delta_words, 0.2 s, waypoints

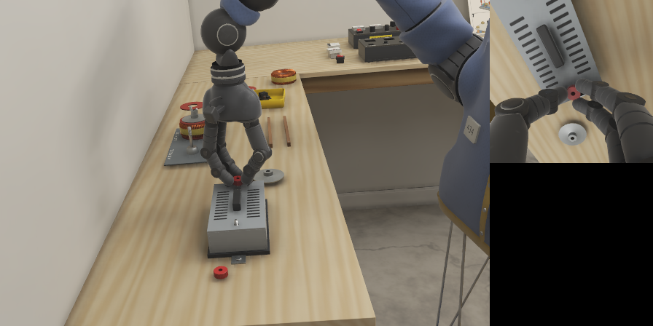R -49 418 909, 0 100 -1, -87 1 48, 8, tips 0 -17 176, 15 15 178, -15 13 178. Camera 494, -4 40 92, 100 9 0

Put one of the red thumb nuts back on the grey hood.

R left 1 down 2 near 2 cw 26 close 8t500508497i500493497m500494497
